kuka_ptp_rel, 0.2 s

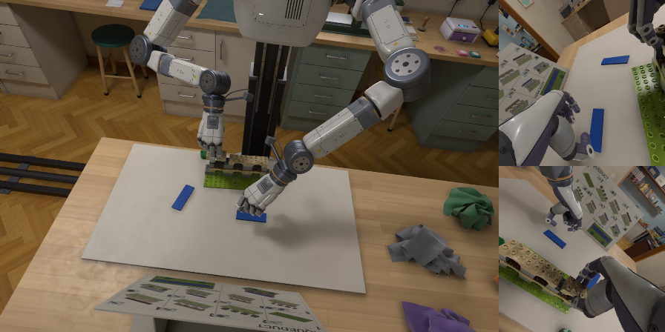R joints 8 39 -46 127 3 -79 53, 406 -145 116, -1 -1 -100, 100 7 -1, 26, tips 15 26 124, 23 66 125, 6 66 125, -11 43 56, -21 38 54. L joints 80 17 -124 78 62 -17 32, 565 -6 73, 0 0 -100, -58 81 0, 26, tips 16 -18 106, 16 -75 108, 6 -43 75, -10 -40 66, -21 -39 60. Torso joints 856. Base. Camera 1040 -44 851, -63 1 -78, -9 99 9

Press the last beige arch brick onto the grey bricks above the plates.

R: PTP_REL {A1 0.01, A2 -0.57, A3 -0.84, A4 -1.74, A5 -0.85, A6 2.88, A7 -0.57}
R: GRIP(11.0)
L: PTP_REL {A1 0.01, A2 -0.01, A3 -0.03, A4 -0.02, A5 0.06, A6 0.03, A7 -0.04}
L: GRIP(26.1)
